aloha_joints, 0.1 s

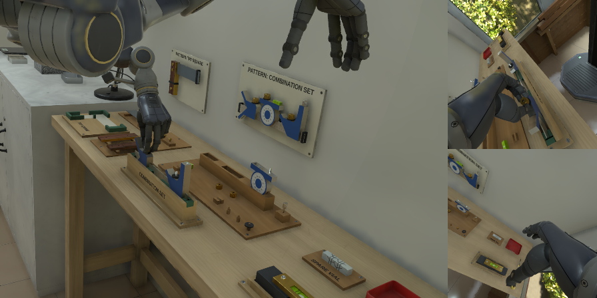R joints -27 106 55 109 -79 -113 -77, 410 -320 442, 0 0 -100, 100 0 0, 96, tips 15 -12 123, 21 106 124, 4 106 125, -13 107 122, -28 104 102. L joints 67 71 -102 89 108 -68 -79, 411 225 101, 0 0 -100, 6 100 0, 10, tips 16 -35 123, 23 -61 125, 6 -59 124, -10 -42 56, -22 -42 51. Torso joints 693. Base. Camera -96 -798 534, 56 75 -34, 82 -56 12
[1.174, 1.243, -1.777, 1.551, 1.887, -1.179, -1.384, 0.10, 0.016, -0.035, 0.123, 0.023, -0.061, 0.125, 0.006, -0.059, 0.124, -0.010, -0.042, 0.056, -0.022, -0.042, 0.051, -0.472, 1.858, 0.954, 1.904, -1.384, -1.965, -1.345, 1.00, 0.015, -0.012, 0.123, 0.021, 0.106, 0.124, 0.004, 0.106, 0.125, -0.013, 0.107, 0.122, -0.028, 0.104, 0.102, 0.693, 0.000, 0.000, 0.000]

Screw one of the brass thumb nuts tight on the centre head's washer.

[0.986, 1.269, -1.743, 1.380, 1.951, -1.435, -1.757, 0.00, 0.015, -0.042, 0.121, 0.023, -0.056, 0.123, 0.006, -0.058, 0.123, -0.010, -0.043, 0.056, -0.021, -0.041, 0.051, -0.472, 1.859, 0.954, 1.904, -1.385, -1.966, -1.346, 1.00, 0.015, -0.012, 0.123, 0.021, 0.106, 0.124, 0.004, 0.106, 0.125, -0.013, 0.107, 0.122, -0.028, 0.104, 0.102, 0.693, 0.000, 0.000, 0.000]
